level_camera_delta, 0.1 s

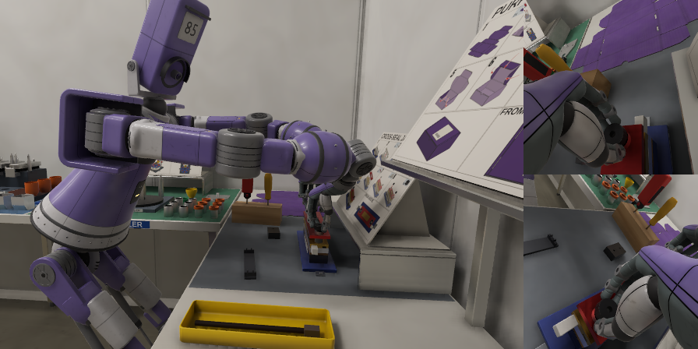R 164 267 823, 0 100 1, -48 -1 88, 24, tips 16 26 125, 24 65 125, 6 64 126, -10 40 66. L 175 266 1021, 0 100 0, 40 0 -92, 23, tips 14 -27 125, 24 -65 126, 6 -64 126, -10 -40 66. Base. Camera 382, 0 16 99, 100 -2 0

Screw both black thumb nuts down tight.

R501500499498549500481t502530488i498488495m500488494r500500498 L500500500500550500483t504477492i498510496m499509495r500500497 B500500500
